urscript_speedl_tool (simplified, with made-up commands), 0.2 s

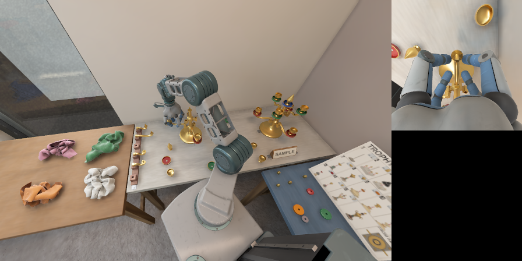R -133 661 608, 7 100 0, 82 -6 56, 39, tips 0 -29 157, 29 0 157, 0 29 157, -29 0 157. Base. Head -33 51. Camera 1550, 0 77 63, 100 0 0

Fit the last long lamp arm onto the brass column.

speedl(in_tool([0.013, -0.039, -0.155, -0.03, 0.05, -0.77]), a=5)
rq_move(193)
set_thumb([0.000, 0.000, 0.000])
set_index([0.000, 0.000, 0.000])
set_middle([0.000, 0.000, 0.000])
set_ring([0.000, 0.000, 0.000])
set_base([0.000, 0.000, 0.00])
set_head([0.00, 0.00])
